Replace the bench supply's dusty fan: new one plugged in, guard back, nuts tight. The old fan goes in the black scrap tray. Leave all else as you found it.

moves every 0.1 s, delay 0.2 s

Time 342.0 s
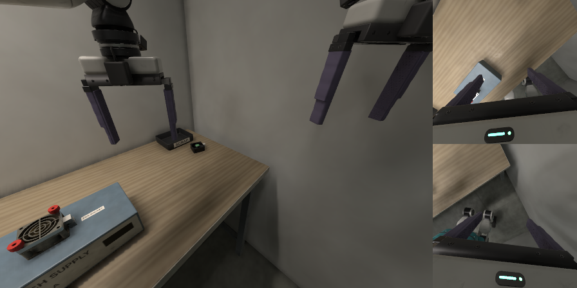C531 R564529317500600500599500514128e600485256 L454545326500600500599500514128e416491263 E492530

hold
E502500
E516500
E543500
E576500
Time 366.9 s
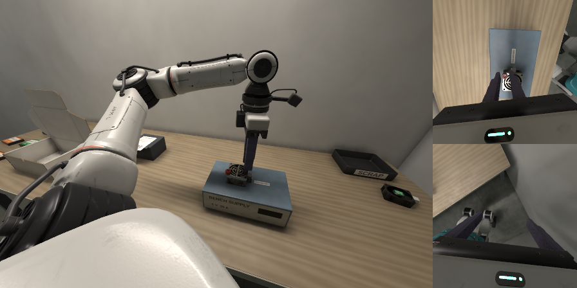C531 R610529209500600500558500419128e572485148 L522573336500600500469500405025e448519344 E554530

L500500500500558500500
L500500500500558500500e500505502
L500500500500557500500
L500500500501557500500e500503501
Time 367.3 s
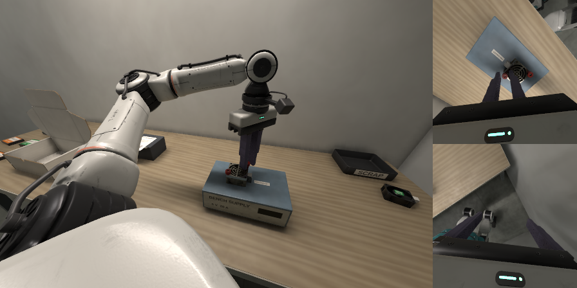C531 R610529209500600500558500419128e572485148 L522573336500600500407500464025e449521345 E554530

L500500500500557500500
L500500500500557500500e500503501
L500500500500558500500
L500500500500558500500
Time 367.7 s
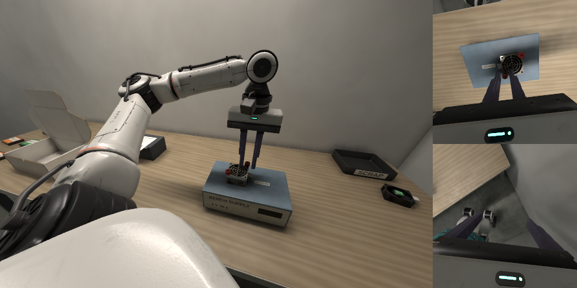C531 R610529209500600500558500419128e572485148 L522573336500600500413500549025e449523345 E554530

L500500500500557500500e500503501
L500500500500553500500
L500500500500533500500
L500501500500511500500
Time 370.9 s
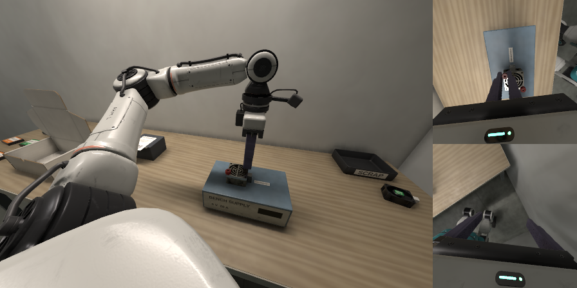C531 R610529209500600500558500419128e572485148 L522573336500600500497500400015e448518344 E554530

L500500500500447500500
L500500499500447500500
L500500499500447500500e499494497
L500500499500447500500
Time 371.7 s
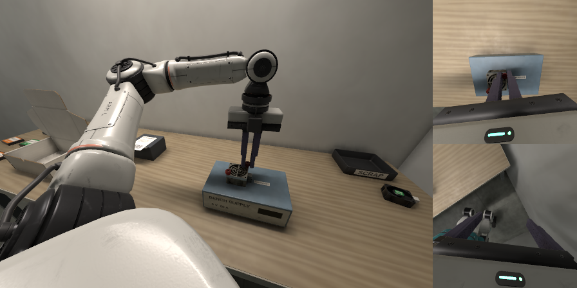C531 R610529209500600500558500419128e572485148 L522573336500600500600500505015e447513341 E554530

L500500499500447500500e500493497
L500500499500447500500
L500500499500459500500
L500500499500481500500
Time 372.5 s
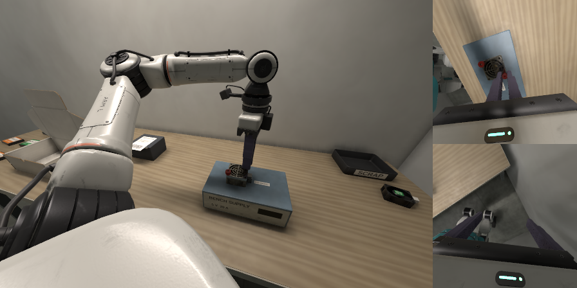C531 R610529209500600500558500419128e572485148 L522573336500600500542500591015e447511340 E554530

hold
hold
hold
hold
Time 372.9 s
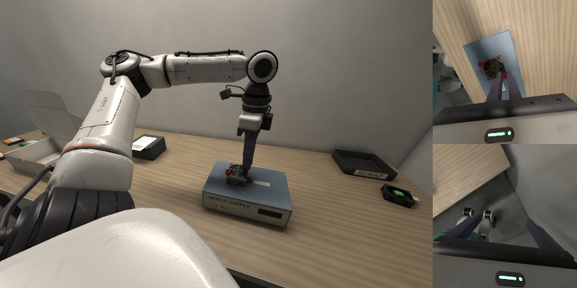C531 R610529209500600500558500419128e572485148 L522573336500600500541500591024e447511340 E554530

L500500501500504500500
L500500501500523500500e500501500
L500500500500544500500
L500500500500553500500
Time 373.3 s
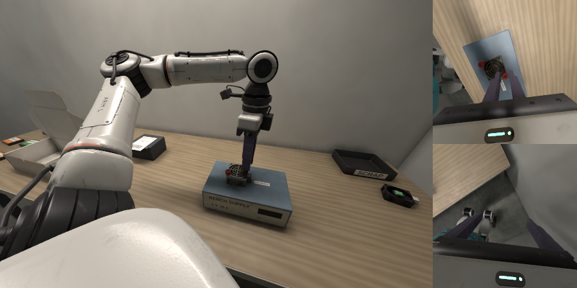C531 R610529209500600500558500419128e572485148 L522573336500600500555500584025e447511340 E554530

L500500500500554500500e501506503
L500500500500554500500
L500500500500554500500
L500500500500554501500e502504502
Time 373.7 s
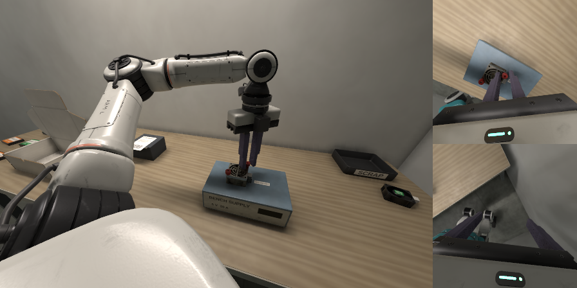C531 R610529209500600500558500419128e572485148 L522573336500600500599500517025e447514342 E554530

L500500500500553501500
L500500500500553500500e501502501
L500501501500554500500
L500500500500554500500
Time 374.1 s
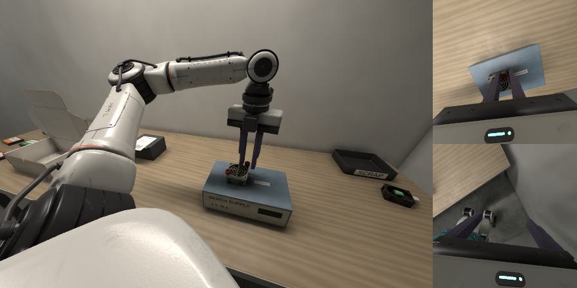C531 R610529209500600500558500419128e572485148 L522573336500600500579500439025e448516343 E554530

L500500500500554500500
L500500500500554500500e501503501
L500500500500554500500
L500500500500554500500
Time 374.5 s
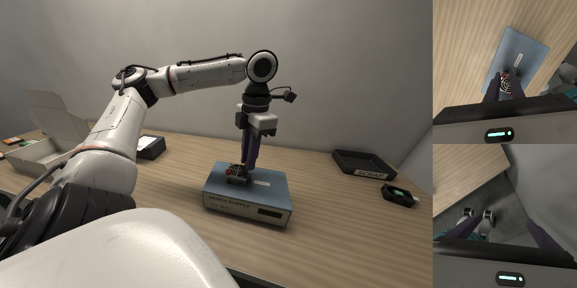C531 R610529209500600500558500419128e572485148 L522573336500600500508500400025e448518344 E554530

L500500500500554500500e501504502
L500500500500554500500
L500500500501554500500
L500500500500554500500e500503501
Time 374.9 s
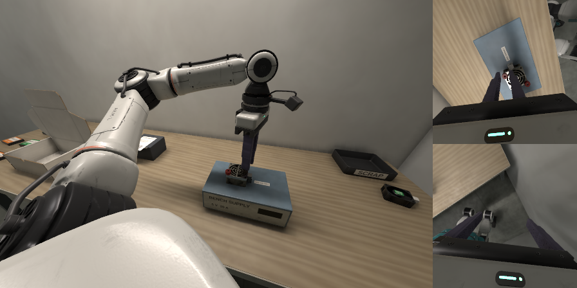C531 R610529209500600500558500419128e572485148 L522573336500600500432500427025e449520344 E554530

L500500500500553500500
L500500500500553500500
L500500500500554500500e500503501
L500500500500554500500
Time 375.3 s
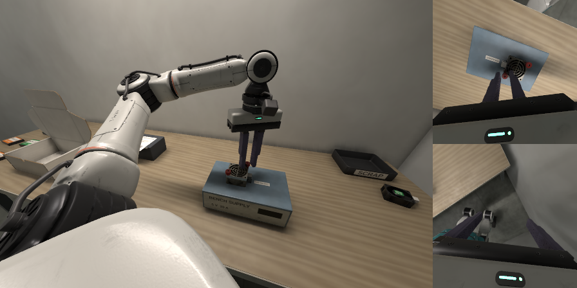C531 R610529209500600500558500419128e572485148 L522573336500600500400500501025e449523345 E554530

L500500500500554500500
L500500500500554500500e500504501
L500500500500550500500
L500500500500531500500
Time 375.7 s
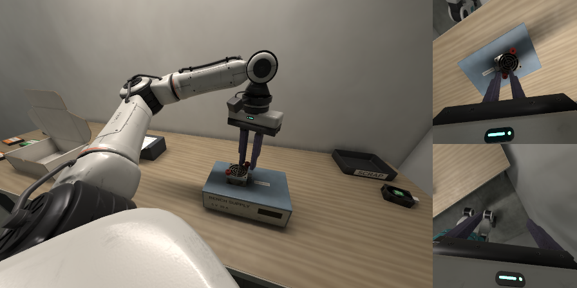C531 R610529209500600500558500419128e572485148 L522573336500600500433500574025e450524346 E554530

hold
L500500500500501500500
hold
hold
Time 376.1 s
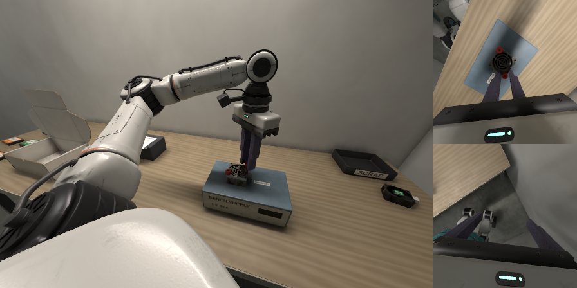C531 R610529209500600500558500419128e572485148 L522573336500600500456500590025e450525346 E554530

hold
L500500500500500500475
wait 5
L500500500500488500500
L500500500500466500500e498496499
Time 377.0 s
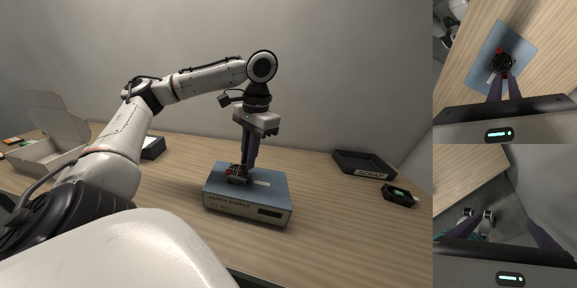C531 R610529209500600500558500419128e572485148 L522573336500600500456500590015e450525346 E554530

L500500500500451499500
L500500500500446499500
L500500500500446500500e499495498
L500500500500446500500
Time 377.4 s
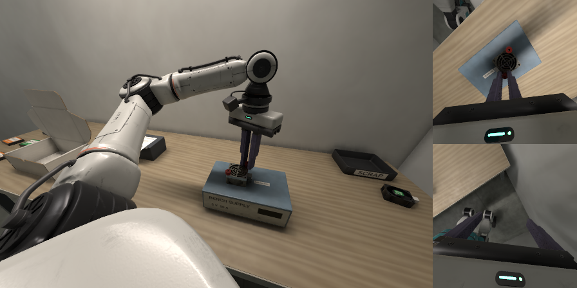C531 R610529209500600500558500419128e572485148 L522573336500600501415500553015e449524346 E554530

L500500500500446500500
L500500500500446500500e498496499
L500500500500446499500
L500500500500446500500e498494498
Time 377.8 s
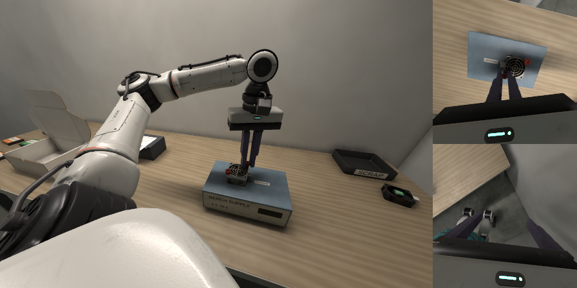C531 R610529209500600500558500419128e572485148 L522573336500600500404500473015e449521345 E554530

L500500500500446500500
L500500500500446500500
L500500500500446500500e498495498
L500500500500446500500
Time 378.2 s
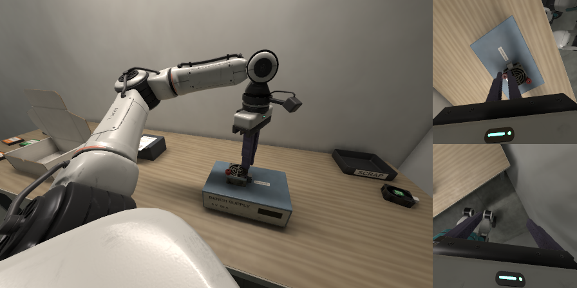C531 R610529209500600500558500419128e572485148 L522573336500600500455500411015e449520344 E554530

L500500500500446500500
L500500500500446500500e498494498
L500500499500446500500
L500500499500446500500
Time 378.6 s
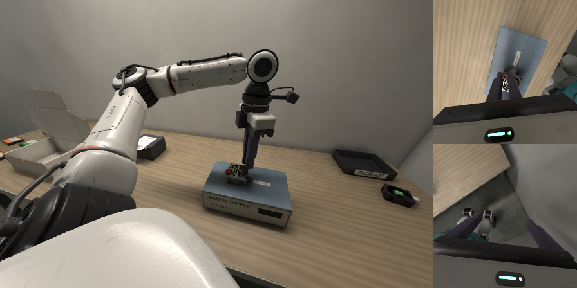C531 R610529209500600500558500419128e572485148 L522573336500600500536500407015e448517343 E554530

L500500499500446500500e498494497
L500500499500446500500
L500500499500446500500
L500500499500446500500e499494497
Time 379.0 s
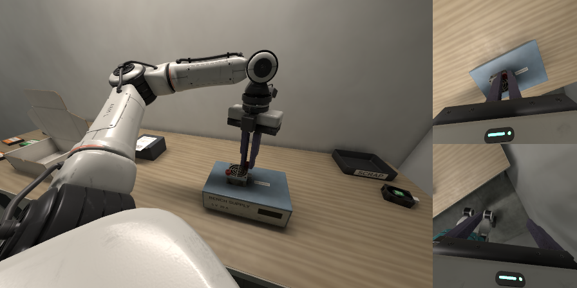C531 R610529209500600500558500419128e572485148 L522573336500600500593500463015e448515342 E554530

L500500499500446500500
L500499499500446500500
L500499499500446500500e499492496
L500499500500446500500
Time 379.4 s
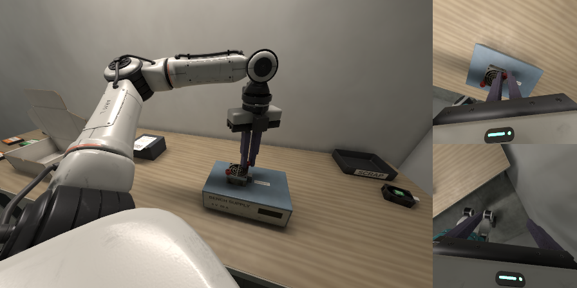C531 R610529209500600500558500419128e572485148 L522573336500600500590500544015e447513341 E554530

L501498500500459500500
L500498500500481500500
hold
hold
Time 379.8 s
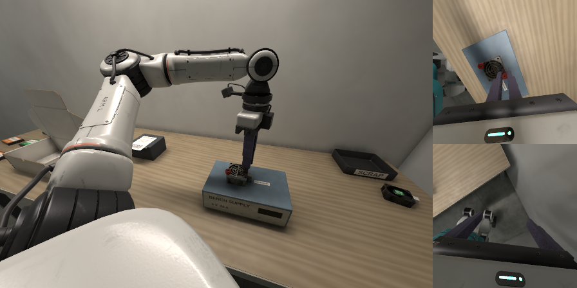C531 R610529209500600500558500419128e572485148 L522572336500600500542500591015e447510340 E554530

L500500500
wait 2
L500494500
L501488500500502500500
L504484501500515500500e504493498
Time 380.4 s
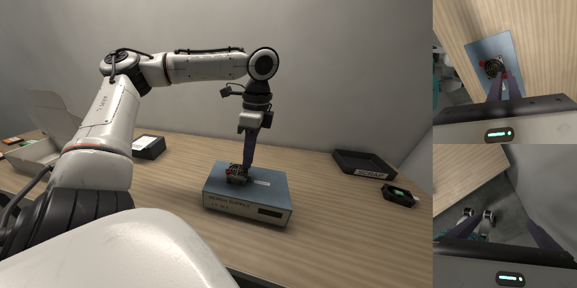C531 R610529209500600500558500419128e572485148 L522572336500600500541500591015e447510340 E554530

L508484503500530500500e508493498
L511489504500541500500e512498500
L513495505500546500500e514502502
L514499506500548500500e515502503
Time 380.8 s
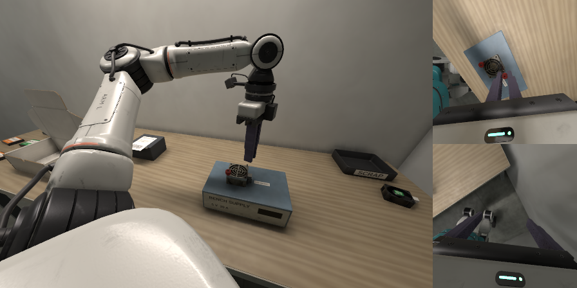C531 R610529209500600500558500419128e572485148 L524565337500600500568500574016e451508339 E554530

L514503506500549500500e514503503
L513508505500548500500e512506504
L511514504500543500500e509509505
L506522502500527499500e503510505
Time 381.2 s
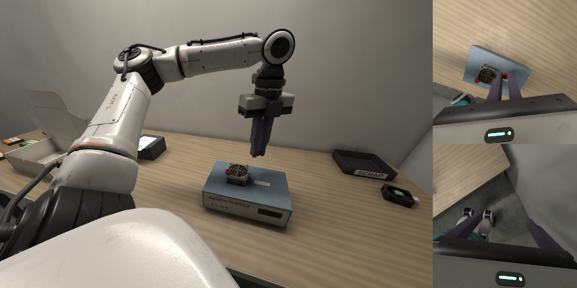C531 R610529209500600500558500419128e572485148 L530565339499600500600501508015e457510341 E554530

L502529501500510499500
L500528500
L500523500500501500500
L500515500
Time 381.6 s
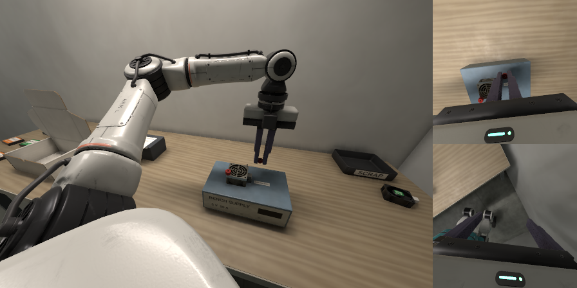C531 R610529209500600500558500419128e572485148 L533576340500600500597500475015e458515343 E554530

L499509500
L500504500
L500501500
hold
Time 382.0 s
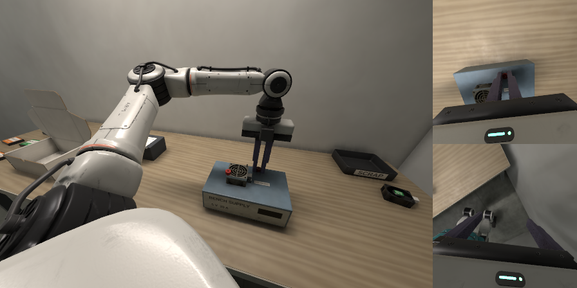C531 R610529209500600500558500419128e572485148 L532582340500600500597500474015e457516344 E554530

hold
L500501500500500500515
hold
hold
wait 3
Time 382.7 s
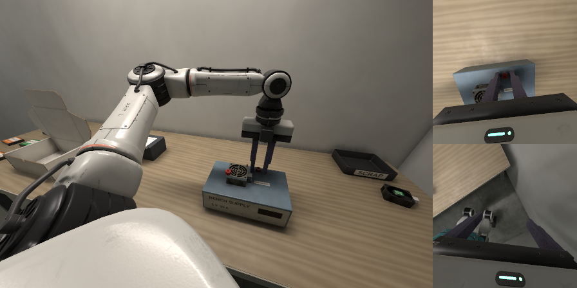C531 R610529209500600500558500419128e572485148 L532582340500600500597500474030e457516344 E554530

L500496500
L500490500
L500480500
L500468500
L496466498500505500500e499487494
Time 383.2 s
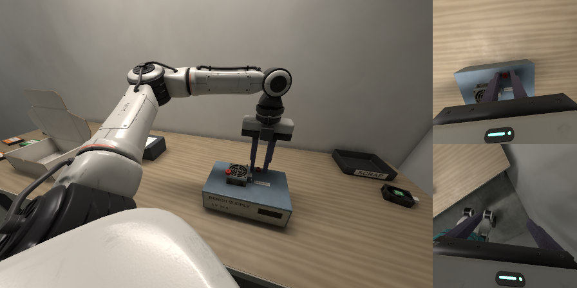C531 R610529209500600500558500419128e572485148 L532579340500600500597500474030e457515343 E554530

L489473494500515500500e492491495
L483482492500528500500e487499499
L479491490500541500500e483506502
L476497489500548501500e482510503
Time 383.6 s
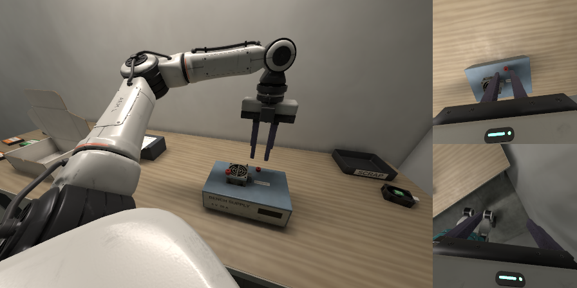C531 R610529209500600500558500419128e572485148 L529566338500600500591500459030e454512342 E554530

L475499488500550501500e481511502
L476500488500550500500e481512502
L476501488500550500500e482514502
L476504489500549501500e482513501
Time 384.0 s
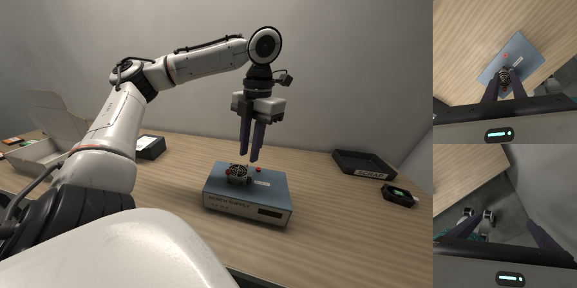C531 R610529209500600500558500419128e572485148 L519564333500600500540500408030e445517343 E554530

L476508488500545501500e482514500
L481512490500533501500e484515501
L489518495500516501500e490510500
L496518499499505500500e494508500
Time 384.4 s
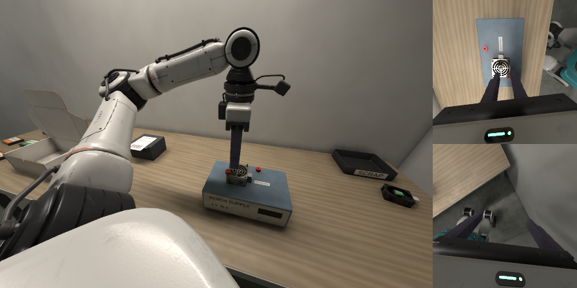C531 R610529209500600500558500419128e572485148 L508567328500600501471501404030e437523343 E554530

L499512500
L500507500
hold
hold
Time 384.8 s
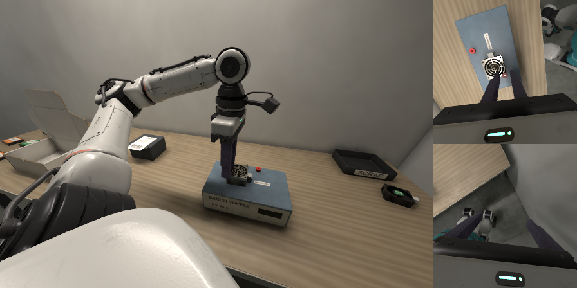C531 R610529209500600500558500419128e572485148 L506573327500600500463500407030e435526343 E554530

hold
hold
hold
L500500500500500500470
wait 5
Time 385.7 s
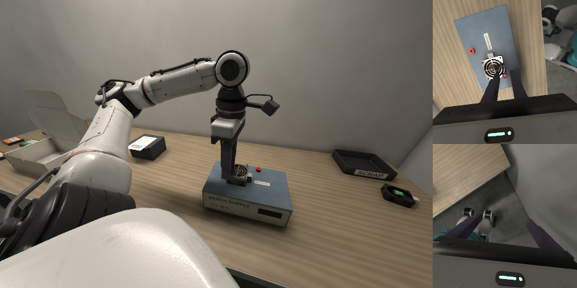C531 R610529209500600500558500419128e572485148 L506574327500600500463500407024e435526343 E554530

hold
hold
L500500500500489500500
L501500500500469500500
L501500500500455500500
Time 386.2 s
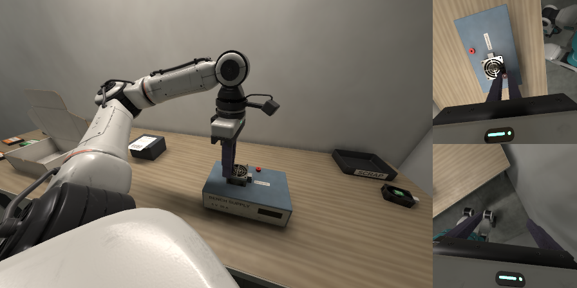C531 R610529209500600500558500419128e572485148 L506574327500600500465500406015e435526343 E554530

L501500500500451500500e500494498
L501500500500451501500
L501500500500451500500
L501500500500451500500
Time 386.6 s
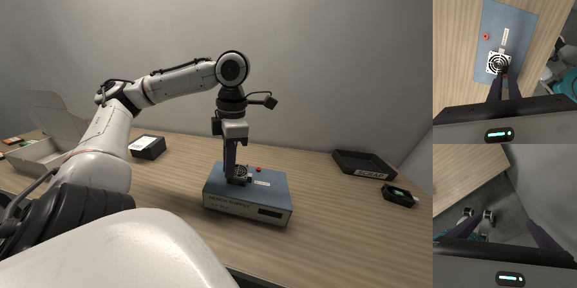C531 R610529209500600500558500419128e572485148 L506574327500600500531500405015e435525343 E554530

L501500500500451500500
L501500500500451500500e499495498
L501500500500451500500
L501500500500451500500
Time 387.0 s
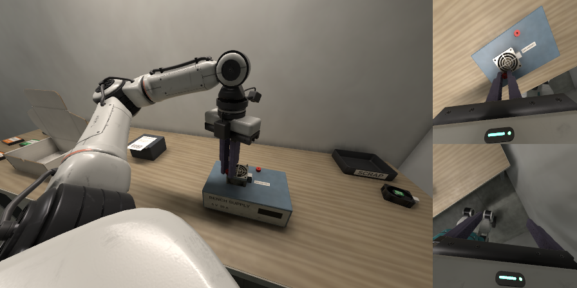C531 R610529209500600500558500419128e572485148 L506573327500600500588500452015e435524342 E554530

L501500500500451500500
L501500500500451500500
L501500500500451500500e499495498
L501500500500451500500
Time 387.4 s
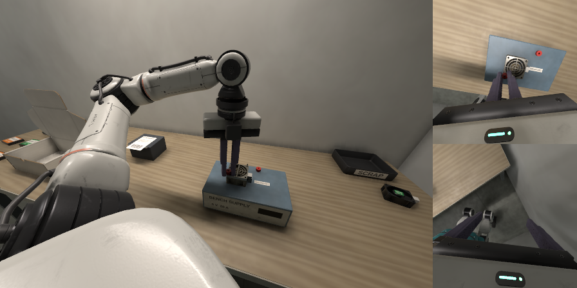C531 R610529209500600500558500419128e572485148 L506573327500600500597500525015e435523342 E554530

L501500500500451500500
L501500500500462500500
L501500500500482500500
hold
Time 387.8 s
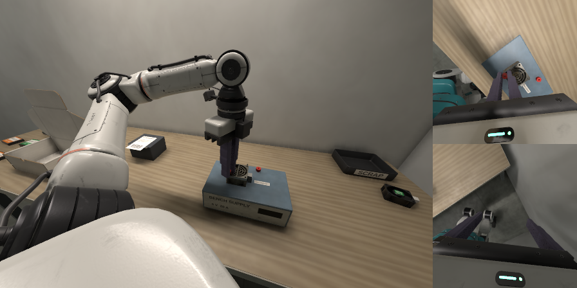C531 R610529209500600500558500419128e572485148 L506573327500600500555500583015e434522341 E554530

hold
L501500500500501500510
hold
hold
hold
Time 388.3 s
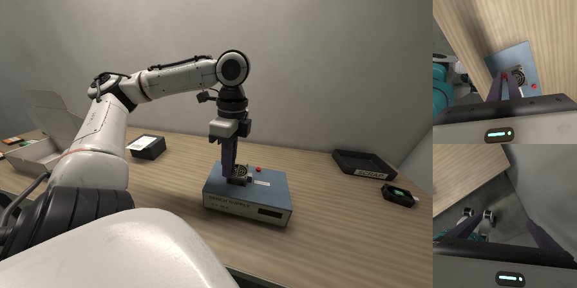C531 R610529209500600500558500419128e572485148 L506573327500600500547500588015e434522341 E554530

hold
hold
L499500499500504500500
L499500500500525500500e499499499
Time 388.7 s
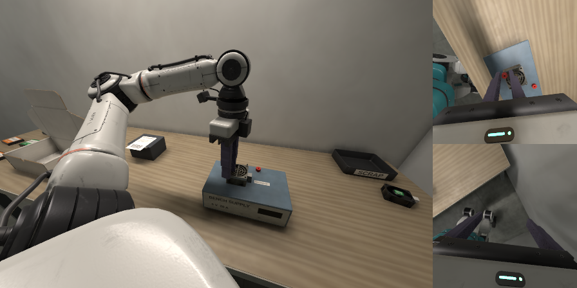C531 R610529209500600500558500419128e572485148 L507573327500600500548500588025e434522341 E554530

L500500500500547500500
L500500500500556500500
L500500500500558500500
L500500500500559500500e501501501
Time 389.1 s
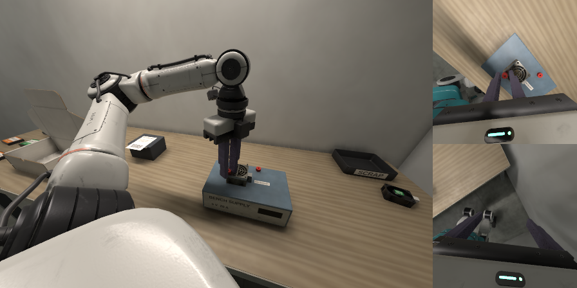C531 R610529209500600500558500419128e572485148 L506573327500600500589500546025e434523342 E554530

L500500500500558501500
L500500500500558500500
L500500500500558500500
L500500500500558500500e501500500
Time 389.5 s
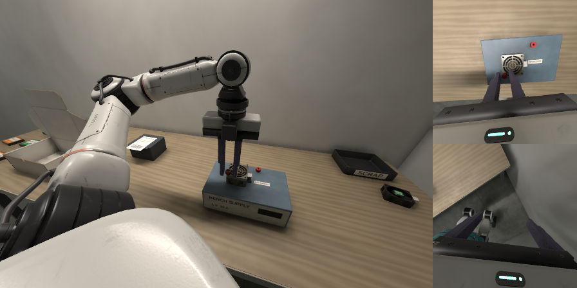C531 R610529209500600500558500419128e572485148 L507574327500600500591500459025e435524342 E554530

L500500500500558500500
L500500500500558500500
L500500500500558500500
L500500500501558500500e501502501
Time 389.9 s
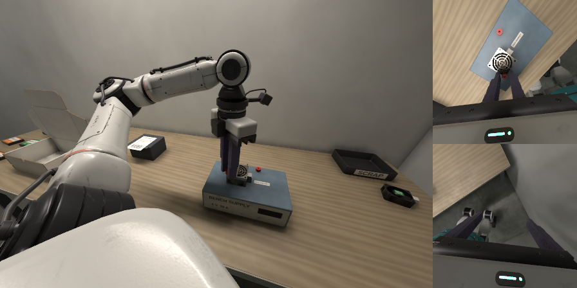C531 R610529209500600500558500419128e572485148 L507573327500600500525500403025e436525343 E554530

L500500500501559500500
L500500500500559500500
L500500501500558500500e500501500
L500500501500558500500
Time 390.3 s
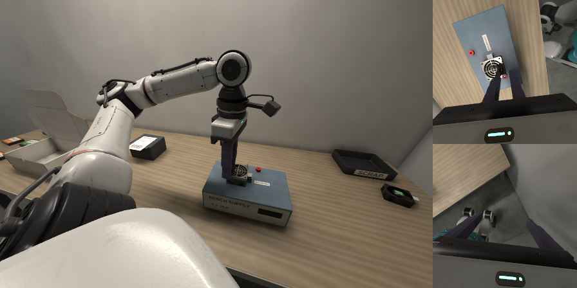C531 R610529209500600500558500419128e572485148 L507573327500600500440500420025e436527344 E554530

L500500500500558500500
L500500500500558500500
L500500500500558500500e500500500
L500500500500558500500
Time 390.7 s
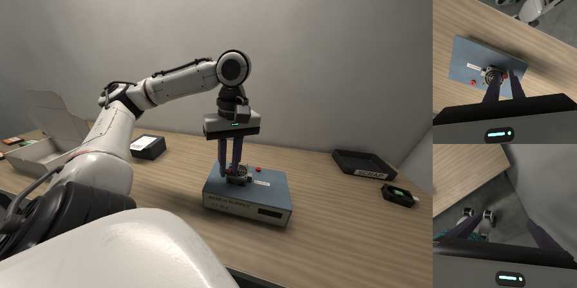C531 R610529209500600500558500419128e572485148 L507573327500600500400500497025e437528344 E554530

L500500499500558500500
L500501500500558500500
L500500500500558500500e500503501
L500500500500558500500
